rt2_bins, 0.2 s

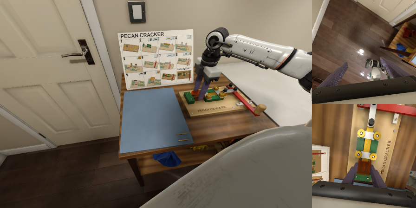R 429 -453 51, 0 0 -100, -95 32 0, 45. L 347 349 190, 0 0 -100, 33 -94 0, 128. Base. Head -29 46. Camera 140 -40 446, 61 -34 -72, -49 -87 0

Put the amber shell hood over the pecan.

0 128 128 125 128 128 128 176 128 128 128 128 128 128 0 128 128 128 128 128
